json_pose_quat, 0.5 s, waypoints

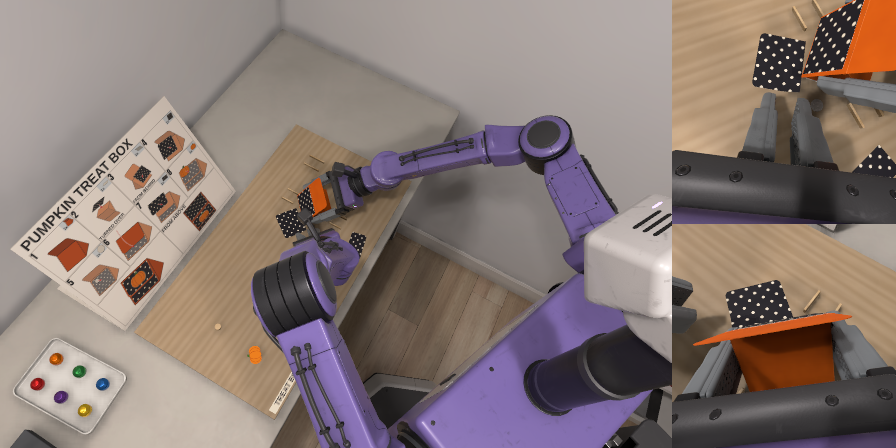R 622 -70 49, 42 66 -62, 90 -40 17, 77. L 554 2 57, 65 -15 -75, -23 -97 0, 18. Base. Camera 171 313 1074, 32 -34 -88, -61 -79 8
{"right": {"position": [0.622, -0.070, 0.049], "rotation": [0.167, -0.735, -0.520, -0.402], "gripper": 0.077}, "left": {"position": [0.554, 0.002, 0.057], "rotation": [0.042, 0.928, -0.109, 0.353], "gripper": 0.018}, "base": [0.000, 0.000, 0.000]}

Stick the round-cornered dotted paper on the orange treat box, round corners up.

{"right": {"position": [0.625, -0.061, 0.050], "rotation": [0.209, -0.735, -0.493, -0.415], "gripper": 0.071}, "left": {"position": [0.555, 0.003, 0.057], "rotation": [0.042, 0.928, -0.108, 0.353], "gripper": 0.019}}
